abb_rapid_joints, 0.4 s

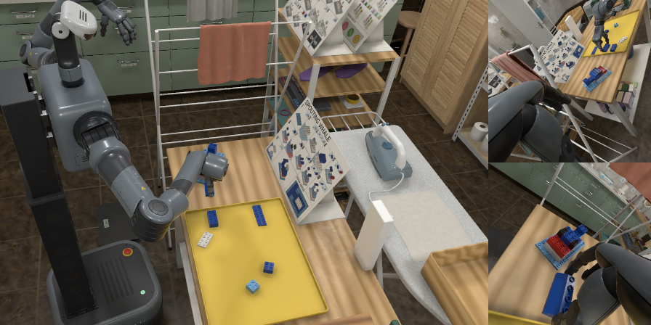R joints 11 84 -33 135 79 -42 -16, 425 -203 903, -1 -1 -100, 45 89 -1, 38, tips 16 9 124, 27 82 125, 6 45 64, -13 42 57. L joints -28 63 78 132 125 -106 -20, 280 410 1205, 1 0 -100, -66 75 0, 96, tips 17 13 122, 29 -106 123, 6 -107 125, -18 -107 121. Torso joints 686. Base. Camera -72 -1281 2129, 37 63 -68, 89 -44 7
T_ROB_R: MoveAbsJ [10.5,84.2,-33.3,134.7,79.1,-42.2,-15.9], vmax, fine, tool0;
T_ROB_R: g_MoveTo 38.0;
T_ROB_R: Set_thumb [15.8,9.0,123.7];
T_ROB_R: Set_index [26.8,82.3,125.0];
T_ROB_R: Set_middle [5.6,44.7,64.0];
T_ROB_R: Set_ring [-13.5,42.0,57.0];
T_ROB_L: MoveAbsJ [-28.3,62.9,77.8,131.5,124.6,-106.2,-19.9], vmax, fine, tool0;
T_ROB_L: g_MoveTo 96.0;
T_ROB_L: Set_thumb [16.9,12.7,121.9];
T_ROB_L: Set_index [29.1,-106.0,123.5];
T_ROB_L: Set_middle [5.6,-106.9,124.6];
T_ROB_L: Set_ring [-18.0,-107.0,121.0];
Set_torso [686.3];
Set_base [0.0,0.0,0.0];

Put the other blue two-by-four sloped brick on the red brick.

T_ROB_R: MoveAbsJ [26.4,69.6,-39.9,126.0,91.9,-59.7,-40.8], vmax, fine, tool0;
T_ROB_R: g_MoveTo 22.7;
T_ROB_R: Set_thumb [18.3,29.5,121.7];
T_ROB_R: Set_index [25.8,62.4,122.0];
T_ROB_R: Set_middle [5.6,44.8,64.0];
T_ROB_R: Set_ring [-13.2,41.2,57.5];
T_ROB_L: MoveAbsJ [-28.3,62.9,77.7,131.5,124.6,-106.2,-19.9], vmax, fine, tool0;
Set_base [0.0,-0.1,0.0];
